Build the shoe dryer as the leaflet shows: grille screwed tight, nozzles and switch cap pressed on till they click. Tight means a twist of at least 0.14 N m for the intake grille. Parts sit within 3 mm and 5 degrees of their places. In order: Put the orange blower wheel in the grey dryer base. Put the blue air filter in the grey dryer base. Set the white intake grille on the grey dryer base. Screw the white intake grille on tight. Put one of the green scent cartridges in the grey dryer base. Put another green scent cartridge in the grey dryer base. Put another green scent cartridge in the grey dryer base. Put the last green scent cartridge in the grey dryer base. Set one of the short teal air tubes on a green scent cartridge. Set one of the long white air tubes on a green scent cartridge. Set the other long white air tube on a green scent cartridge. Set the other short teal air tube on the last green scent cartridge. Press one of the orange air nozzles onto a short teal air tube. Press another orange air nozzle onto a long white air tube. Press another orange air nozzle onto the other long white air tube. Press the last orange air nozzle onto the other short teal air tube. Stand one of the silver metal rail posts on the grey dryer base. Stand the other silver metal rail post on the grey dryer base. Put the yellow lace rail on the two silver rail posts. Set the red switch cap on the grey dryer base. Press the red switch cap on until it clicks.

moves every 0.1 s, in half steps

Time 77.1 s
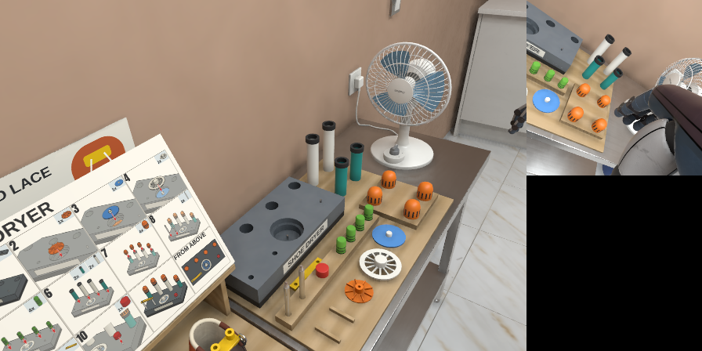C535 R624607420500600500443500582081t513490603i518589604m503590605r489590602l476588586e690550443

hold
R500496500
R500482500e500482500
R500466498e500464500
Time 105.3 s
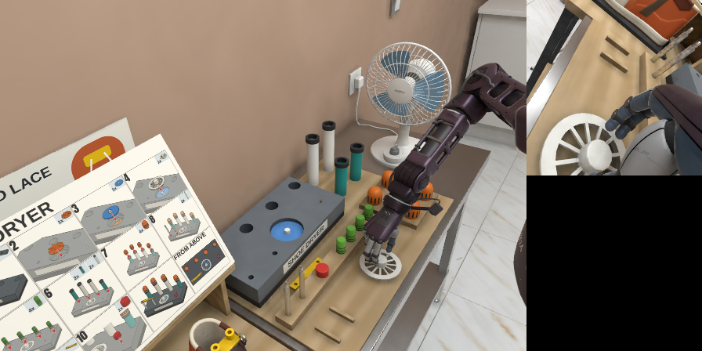C535 R558688427500600500420500440041t513513604i520566606m505566605r492534555l482533550e620603469

R500528498t500503500i500497500m500496500
R499516496t500507499i500496499m500497499
Rt500499500i500499500m500499500
hold
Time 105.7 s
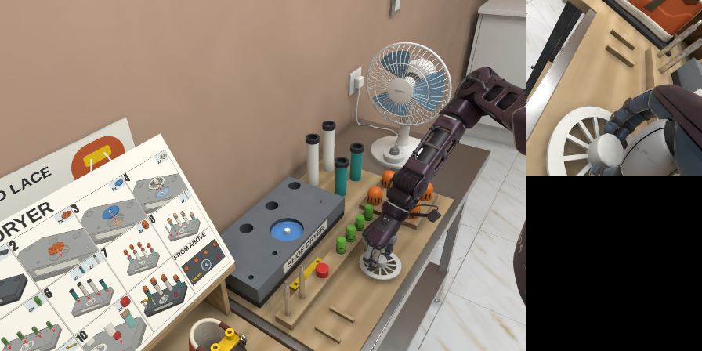C535 R557691427500600500420500440031t513518604i520562605m505562605r492534555l482533550e618605469

Rt500502501i500496500m500496501l500500501
hold
Rt500504500i500494500m500495500
Rt500505500i500495500m500495500
Rt500501500i500501500m500495500
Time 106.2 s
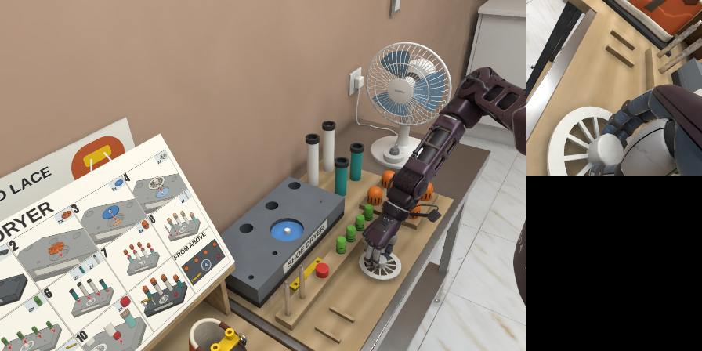C535 R557691427500600500420500440025t513520605i520557606m505557606r492534555l482533550e618605469

Rt500506499i500498499m500498499l500500499
Rt501515496i499493498m500495497r500500498l500500498
Rt502523493i499489497m500491496
Rt502523492m499489496r500500497l501500498
R500500498i498488497l501500498
Rm499488496r500500498
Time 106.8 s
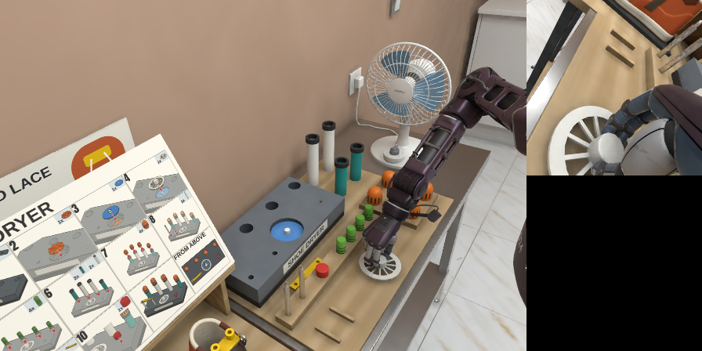C535 R558691427500600500420500440022t513522604i520557605m504557605r492533552l483533547e618605469

Rr500500498l500500498
Rr500500498l500500498
hold
Rr500500498l500500498
hold
R498502498502500500500
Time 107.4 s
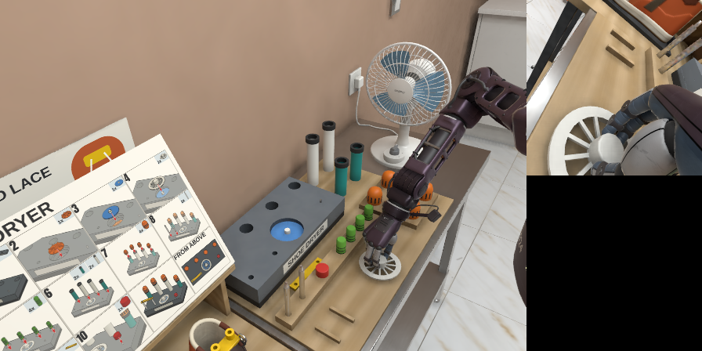C535 R558691427500600500420500440022t512522604i520557605m504557605r492533549l482533544e618605469

Rr499501499l500501499
hold
hold
R498478498
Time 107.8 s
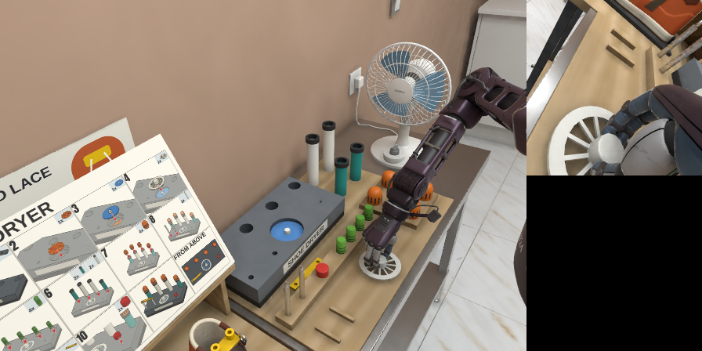C535 R557691427500600500420500440022t513522604i520556605m504556605r491534548l482534544e618605469

R496452501m500490496r500501499l500501499
R488428504500496500500
R475416506500492500500
R448432516500482500500
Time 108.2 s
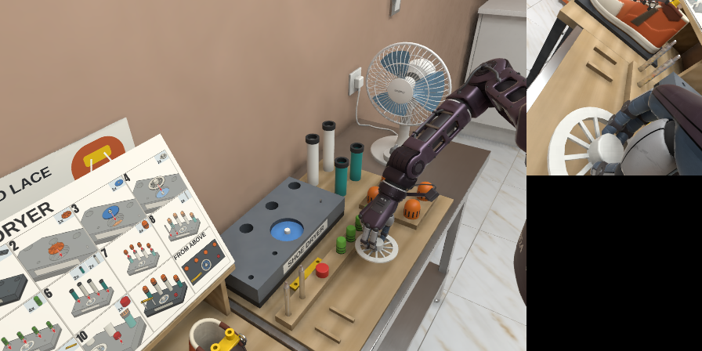C535 R554676429500600500422500437022t513522604i520557605m504556605r492535547l482535543e623600469

R419456528500472500500
R402476535500468500500
R400486535500468500500e398496497
R398490535500466500500
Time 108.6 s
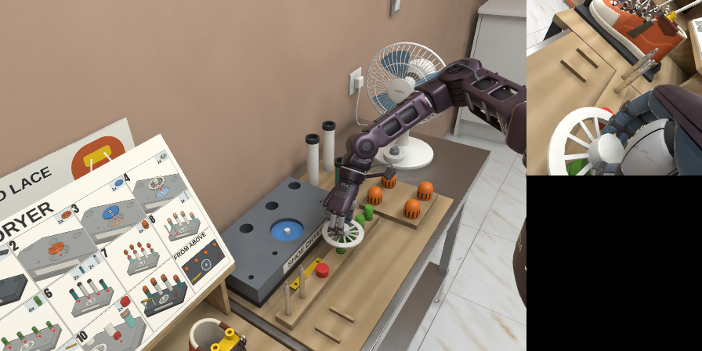C535 R536671435500600500437500422022t513522604i520557605m504556605r492535547l482535543e606598469

R400490535500468500500
R402490535500468500500
R402490535502468502500
R412494531502470502500
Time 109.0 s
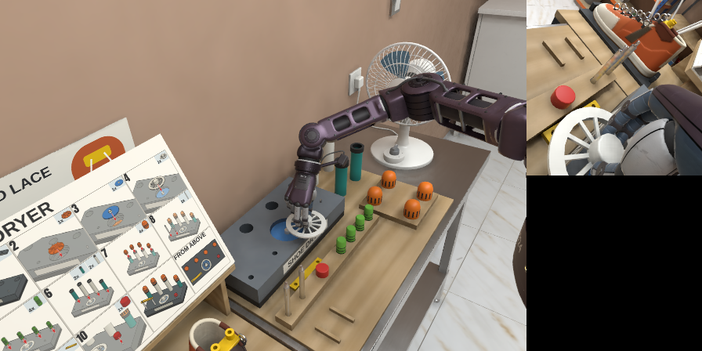C535 R512669444500600500461500408022t513522604i520557605m504556605r492535547l482535543e583602463

R421498530502474502500
R444510520502482502500
R475526508502492500500
R496526503
